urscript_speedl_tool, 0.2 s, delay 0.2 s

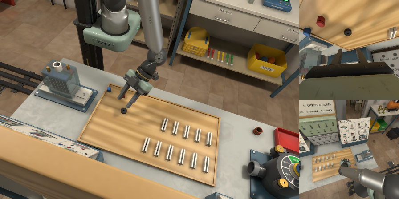R -18 660 457, -50 73 -47, 69 0 -72, 44. Base. Camera 757, 10 81 58, 99 -13 0

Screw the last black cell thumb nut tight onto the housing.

speedl(in_tool([0.009, 0.002, 0.007, 0.00, 0.00, 0.00]), a=5)
rq_move(153)
set_base([0.000, 0.000, 0.00])
